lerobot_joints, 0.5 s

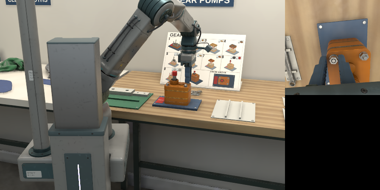R joints -79 -35 -113 101 -36 68 85, 351 -387 105, 0 -1 -100, -95 31 0, 20. Torso joints 448. Camera -1068 -212 492, 95 2 -31, 2 -100 -1
{"j1.pos": -79.1, "j2.pos": -35.4, "j3.pos": -112.6, "j4.pos": 101.4, "j5.pos": -35.8, "j6.pos": 67.5, "j7.pos": 85.4, "grip.pos": 18, "t1.pos": 447.7}

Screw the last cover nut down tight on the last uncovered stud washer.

{"j1.pos": -74.6, "j2.pos": -46.7, "j3.pos": -98.8, "j4.pos": 101.3, "j5.pos": -48.2, "j6.pos": 76.2, "j7.pos": 26.4, "grip.pos": 18, "t1.pos": 447.7}
